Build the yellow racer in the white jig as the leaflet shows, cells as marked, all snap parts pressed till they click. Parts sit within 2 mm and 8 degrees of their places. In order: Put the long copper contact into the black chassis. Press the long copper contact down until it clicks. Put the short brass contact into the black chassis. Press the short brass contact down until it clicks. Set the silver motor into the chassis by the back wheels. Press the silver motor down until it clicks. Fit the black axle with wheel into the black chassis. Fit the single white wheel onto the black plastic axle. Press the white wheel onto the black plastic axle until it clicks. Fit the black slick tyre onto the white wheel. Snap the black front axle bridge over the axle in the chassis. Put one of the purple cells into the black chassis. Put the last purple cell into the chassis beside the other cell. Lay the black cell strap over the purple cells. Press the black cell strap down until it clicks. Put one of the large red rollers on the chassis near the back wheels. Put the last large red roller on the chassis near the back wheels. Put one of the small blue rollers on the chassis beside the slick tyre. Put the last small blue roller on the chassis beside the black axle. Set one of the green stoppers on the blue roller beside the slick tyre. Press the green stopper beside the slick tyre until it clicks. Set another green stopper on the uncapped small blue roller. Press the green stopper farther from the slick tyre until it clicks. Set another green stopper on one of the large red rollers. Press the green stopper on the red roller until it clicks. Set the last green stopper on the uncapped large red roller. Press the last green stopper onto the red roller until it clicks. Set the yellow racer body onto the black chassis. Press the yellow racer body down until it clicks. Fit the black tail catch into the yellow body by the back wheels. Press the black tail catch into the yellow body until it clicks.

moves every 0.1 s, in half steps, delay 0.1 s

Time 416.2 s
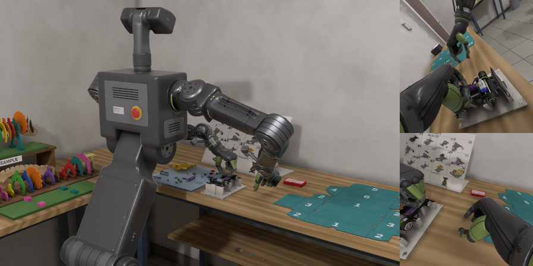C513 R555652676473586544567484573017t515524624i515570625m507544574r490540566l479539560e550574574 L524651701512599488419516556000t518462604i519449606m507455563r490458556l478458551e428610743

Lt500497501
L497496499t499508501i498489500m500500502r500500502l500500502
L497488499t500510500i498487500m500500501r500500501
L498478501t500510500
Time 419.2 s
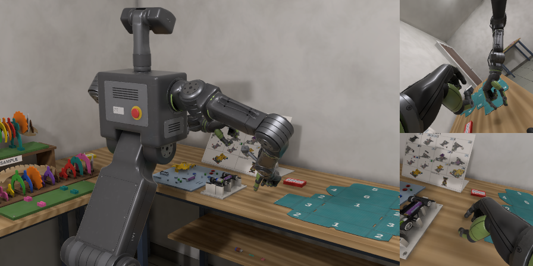C513 R555652676472585544567484573017t515524624i515570625m507544574r490540566l479539560e550574574 L532610696565562457456577546011t518471606i517435608m507456575r490460566l479461560e419605751

L512474566494464485500e479498507
L509486572496462493500e479498507
L503500575500462500500e479496507
L497514576504462507500e479494507
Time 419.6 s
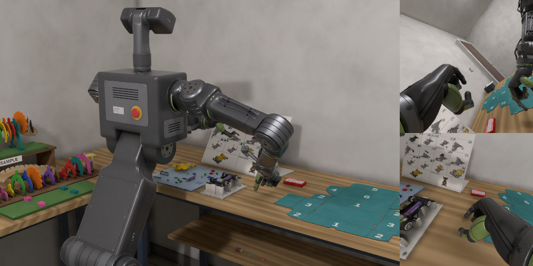C513 R555652676472586544567484573017t515524624i515570625m507544574r490540566l479539560e550574574 L536604711581552474455584530011t518471606i517435608m507456575r490460566l479461560e414604753

L492528574506464515500e479496507
L483546570507468526500e479496507
L473554560510474531500e479492507
L466560547510480536500e480492506
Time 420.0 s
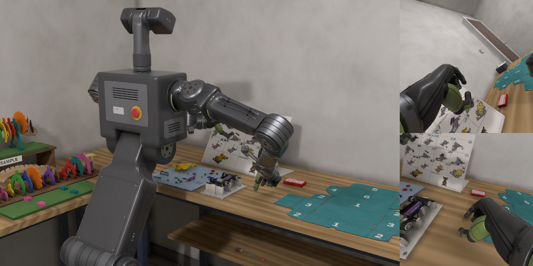C513 R555652676472586544567484573017t515524624i515570625m507544574r490540566l479539560e550574574 L535610728579562498440578518011t518471606i517435608m507456575r490460566l479461560e409603754

L458564536510486540500e480494504
L449566524509494543500e480494504
L442564515508502541500e480492506
L438562503506508542500e480492506
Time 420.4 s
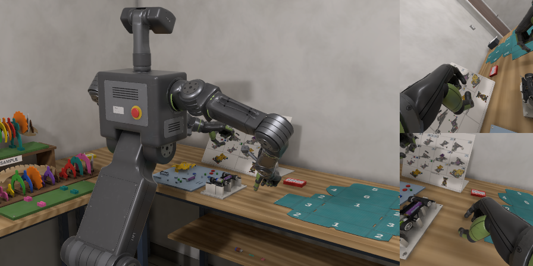C513 R555652676473585544567484573017t515524624i515570625m507544574r490540566l479539560e550574574 L526625738557581511418555516011t518471606i517435608m507456575r490460566l479461560e405601755

L435554493505514540500e485492506
L435546484503520539500e485492506
L434540478501522536500e486492503
L437530474498524530500e486492503
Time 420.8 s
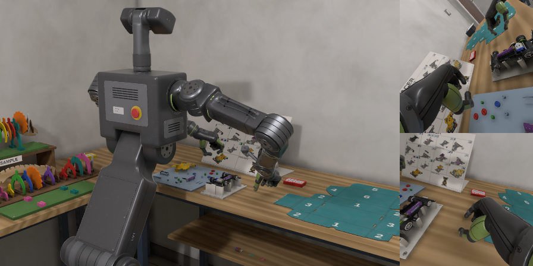C513 R555652676472586544567484573017t515524624i515570625m507544574r490540566l479539560e550574574 L511639737531594511407527526011t518471606i517435608m507456575r490460566l479461560e400600756

L439526474497526529500e488494504
L444518475497526524500e490494503
L449512475494524519500e490494503
L454508477493522517500e490496503
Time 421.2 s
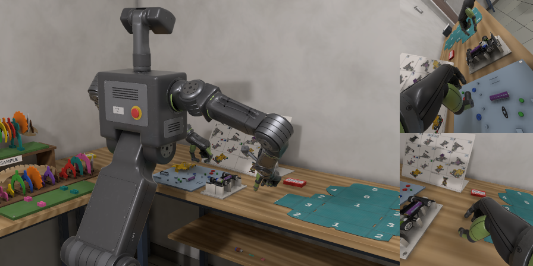C513 R555652676472585544567484573017t515524624i515570625m507544574r490540566l479539560e550574574 L497645732512599507410508543011t518471606i517435608m507456575r490460566l479461560e397598757

L459504478494520514500e494498501
L468500483496516509500
L475502486497514506500
L481500490496510505500
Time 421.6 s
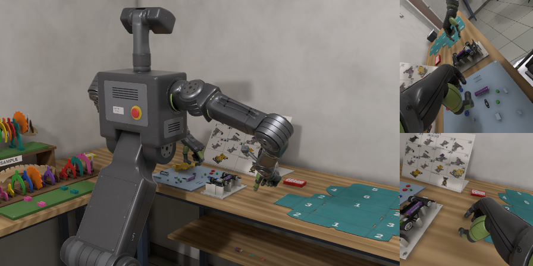C513 R555652676472585544567484573017t515524624i515570625m507544574r490540566l479539560e550574574 L489647727502600502417501556011t518471606i517435608m507456575r490460566l479461560e395598757

L488498495
hold
L497498499500500500500
hold
hold
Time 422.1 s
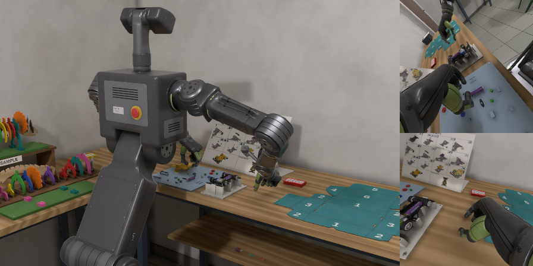C513 R555652676473585544567484573017t515524624i515570625m507544574r490540566l479539560e550574574 L486647725500600500420500560011t518471606i517435608m507456575r490460566l479461560e395597757

L497514499
L497532499
L497548499501502497500
L499554498
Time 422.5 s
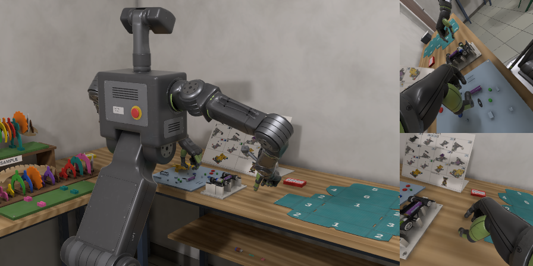C513 R555652676473585544567484573017t515524624i515570625m507544574r490540566l479539560e550574574 L486652725500600500420500560011t518471606i517435608m507456575r490460566l479461560e395599757

L499536498
L497510499
hold
hold
hold
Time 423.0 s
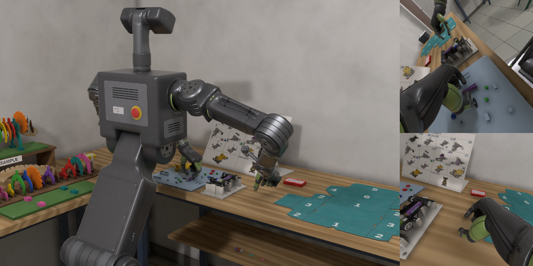C513 R555652676472585544567484573017t515524624i515570625m507544574r490540566l479539560e550574574 L486659725501600500420501560011t518471606i517435608m507456575r490460566l479461560e395602755

hold
hold
L498498501
hold
L498498501
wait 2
L497506499
L499514498
L498516496
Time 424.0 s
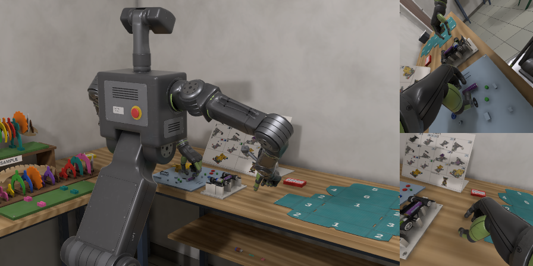C513 R555652676472585544567484573017t515524624i515570625m507544574r490540566l479539560e550574574 L486659725501600500420501560011t518471606i517435608m507456575r490460566l479461560e395602754

L497514499
L497510499
hold
hold
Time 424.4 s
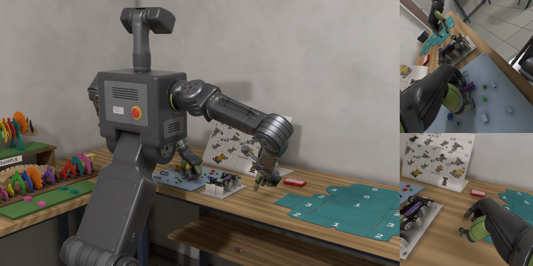C513 R555652676472585544567484573017t515524624i515570625m507544574r490540566l479539560e550574574 L487662725501600500420501560011t518471606i517435608m507456575r490460566l479461560e395603754

hold
Lt500495500i501505500
hold
Li501505500
Li501506500
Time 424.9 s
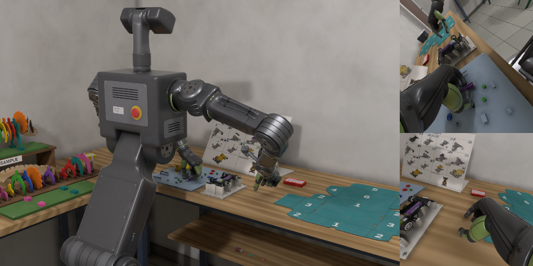C513 R555652676472585544567484573017t515524624i515570625m507544574r490540566l479539560e550574574 L487662725501600500420501560005t518467606i518439608m507456575r490460566l479461560e395603753

Lt500499500i500505500
Lt500503500i500503500
Lt500500499i500502498m500500499r500500499
Lt501497498i501504497m500500497r500500497l501500498
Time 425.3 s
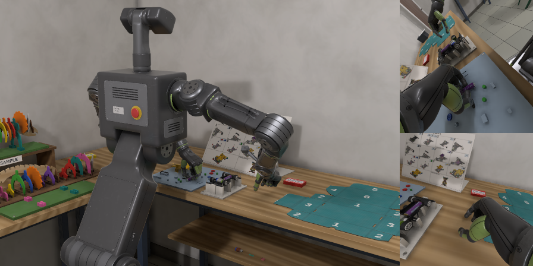C513 R555652676472585544567484573017t515524624i515570625m507544574r490540566l479539560e550574574 L487662725501600500420501560004t518468607i518443609m507456575r490460566l479461560e395603754

Lt500496498
Lt500495498i501505498m500500497r500500497l501499497
Lm500500497r500500497
Lm500500497l501500497
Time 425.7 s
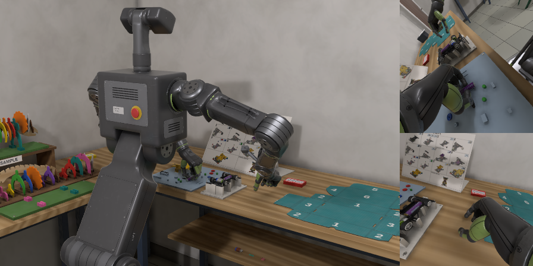C513 R555652676473585544567484573017t515524624i515570625m507544574r490540566l479539560e550574574 L487662725501600500420501560003t518467606i519442608m507456571r490460563l479461557e395603754

Lm500500497r500500497l500500498
L497494499
L499484498m500500497r500499497l500500498
L513474491498500496500
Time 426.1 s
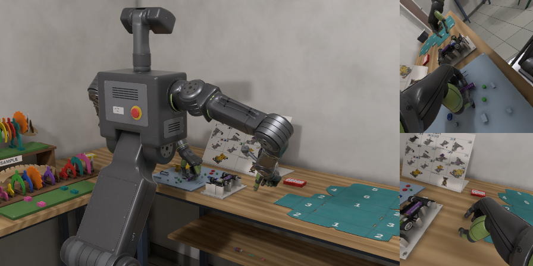C513 R555652676473585544567484573017t515524624i515570625m507544574r490540566l479539560e550574574 L486662725501600500420501560003t518467607i519442609m507456568r490460560l479461554e395603754

L534468478495502496500i501506497m500500497r500499497l500499498
L556466464494502492500
L573464455493502490500m500499497r500499498l500499499
L582462450492504489500
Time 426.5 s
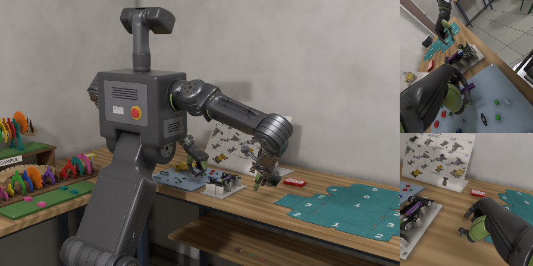C513 R555652676473586544567484573017t515524624i515570625m507544574r490540566l479539560e550574574 L496655719506600497421506561003t518467607i519442609m507456565r490459557l478460552e401604754

L585462446491504487500r500499499l500499499
L580466446491504487500
L571470454492504489500
L554484465494502492500
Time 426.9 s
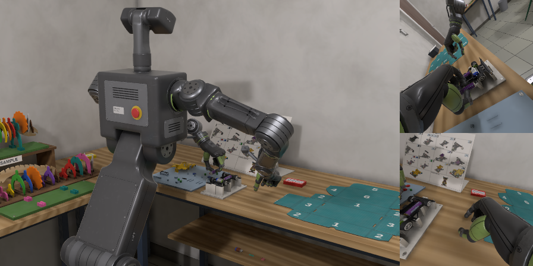C513 R555652676472585544567484573017t515524624i515570625m507544574r490540566l479539560e550574574 L515648707514599489424517563003t518467607i519442609m507455563r490458556l478459551e417607750

L535504477497502495500
L516512487498500496500
L504506495
L498500501499500498500
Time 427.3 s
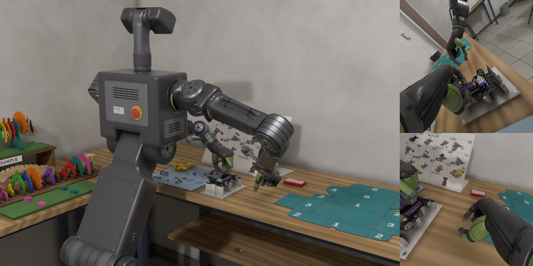C513 R555652676472585544567484573017t515524624i515570625m507544574r490540566l479539560e550574574 L522648703516598487425521563003t518467607i519442609m507455563r490458556l478459551e425608746

hold
hold
L497498499
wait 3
L497500499
L497502499
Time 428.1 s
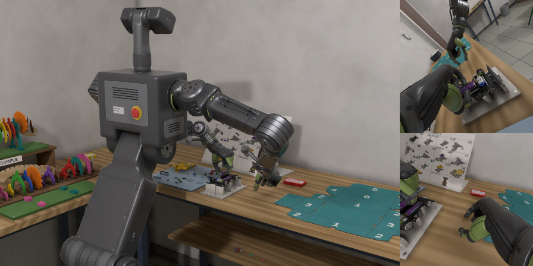C513 R555652676473586544567484573017t515524624i515570625m507544574r490540566l479539560e550574574 L522648703517598486426522563003t518467607i519442609m507455563r490458556l478459551e425609746

L497506499
L497508499
L497508499
L497506499
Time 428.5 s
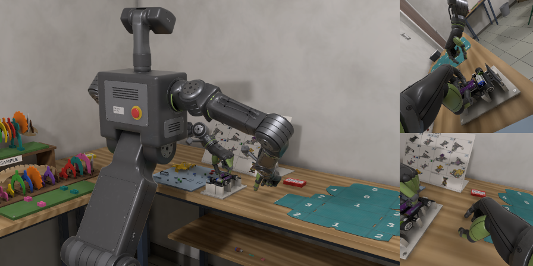C513 R555652676473585544567484573017t515524624i515570625m507544574r490540566l479539560e550574574 L522650703517598486426522563003t518467607i519442609m507455563r490458556l478459551e425609746

L498504501
L498502501
L497502499
hold
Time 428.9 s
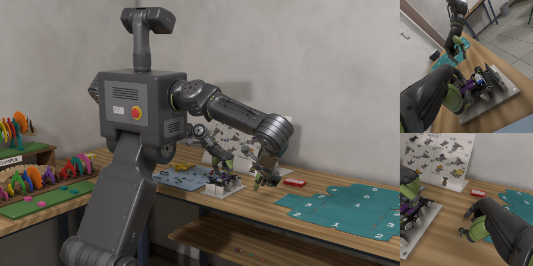C513 R555652676472585544567484573017t515524624i515570625m507544574r490540566l479539560e550574574 L522651703517598486426522563003t518467607i519442609m507455563r490458556l478459551e425610745

L497500499
L498502501
L497498499
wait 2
L498498501
hold
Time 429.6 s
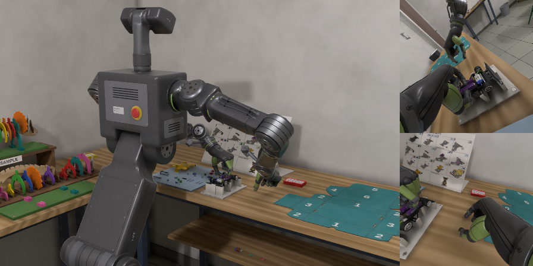C513 R555652676473585544567484573017t515524624i515570625m507544574r490540566l479539560e550574574 L522652703517598486426522563003t518467607i519442609m507455563r490458556l478459551e424610745

hold
Li500505498r500499500
Lt500498499i500502499
Lt500501500i500499500r500501500
Lt500503500i500497500r500501500
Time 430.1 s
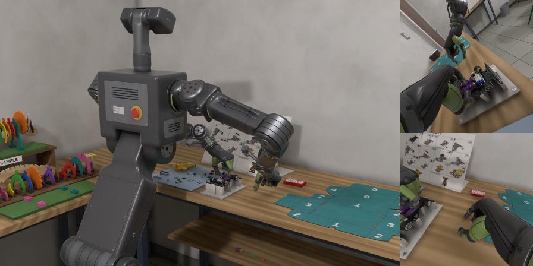C513 R555652676473586544567484573017t515524624i515570625m507544574r490540566l479539560e550574574 L522652703517598486426522563003t518467607i518442609m507455563r490457556l478459551e424610745

Lt500505502i500495500
Lt499513500i499486500m500501504r500501502l500501502
Lt495521504i497480501m500501506r500501506l501503503
Lt495521503m500500507r500501506l501502505
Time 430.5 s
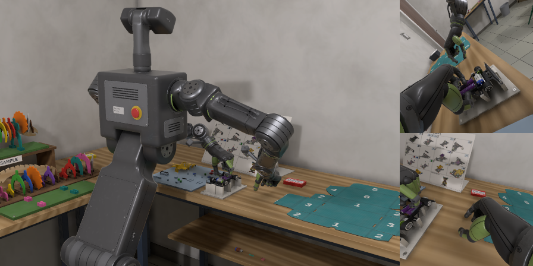C513 R555652676473586544567484573017t515524624i515570625m507544574r490540566l479539560e550574574 L522651703517598486426522563016t517475607i518433609m507456565r490459557l478459552e425610745

Lt498510500i498491500m500500506r500501504
Lt501500498m499500505r500500502
Lt502496498r500500502l500500502
Lt501496500m500500502
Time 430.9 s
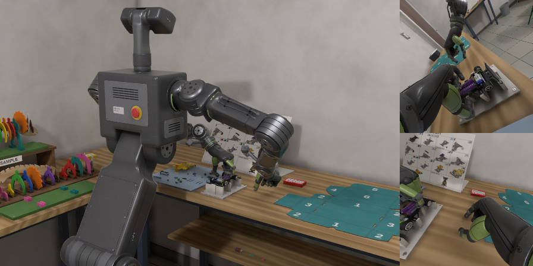C513 R555652676473586544567484573017t515524624i515570625m507544574r490540566l479539560e550574574 L522652703517598486426522563035t515488608i516420609m506456572r490460563l479461556e424610745

Li500501500r500500502l500500502
Lm500500501r500500502
L497496499l500500502
L497488499
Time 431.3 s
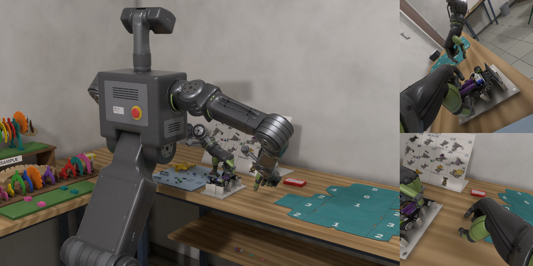C513 R555652676472585544567484573017t515524624i515570625m507544574r490540566l479539560e550574574 L522652703517598486426522563032t515485609i516421609m506456574r490460565l478461558e424610745

L496482502
L480482513501500502500
L453486527502500504500
L429496542505498504500
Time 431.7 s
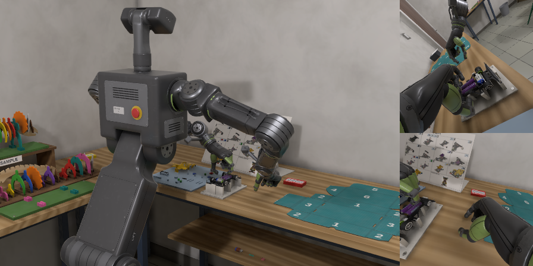C513 R555652676472585544567484573017t515524624i515570625m507544574r490540566l479539560e550574574 L519649705516598487425521563032t515485609i516421609m506456574r490459566l478461560e423609747

L410504552505498506500
L399508558504498507500
L398510560504498507500
L399510562506498508500
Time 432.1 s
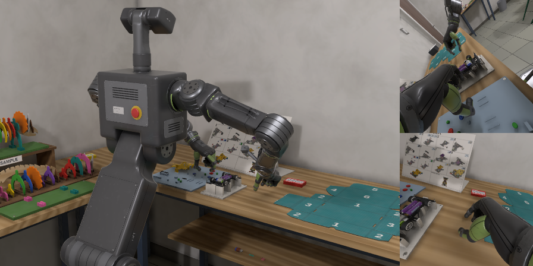C513 R555652677473585544567484573017t515524624i515570625m507544574r490540566l479539560e550574574 L499650717512599491423515562032t515485609i516421609m506456574r490459566l478461560e406606752

L402510558506500508500
L402510558506500508500
L401508561506498508500
L400510559505498506500e418456498
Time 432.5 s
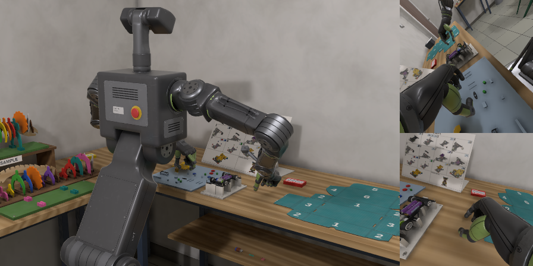C513 R555652676473585544567484573017t515524624i515570625m507544574r490540566l479539560e550574574 L478652731507600496422508562032t515485609i516421609m506456574r490459566l478461560e386600754

L402510558505498506500
L420512549504498507500
L443518534503498505500
L471514518
